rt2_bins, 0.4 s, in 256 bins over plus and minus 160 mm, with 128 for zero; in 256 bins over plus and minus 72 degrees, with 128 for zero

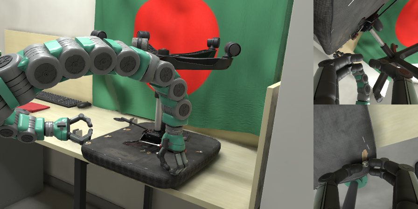R 646 -584 68, 0 0 -100, -40 -92 0, 12, tips 0 -15 129, 12 14 130, -12 13 130. L 680 -235 152, 58 -82 1, 58 42 70, 11, tips 0 15 130, 12 -13 131, -12 -14 131. Camera -406 -931 591, 90 36 -25, 39 -92 7

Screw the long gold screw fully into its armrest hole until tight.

0 129 124 128 128 128 215 230 128 128 128 128 128 129 128 128 128 128 128 128 128 128 128 233 128 128 128 128 128 128 128 128 128
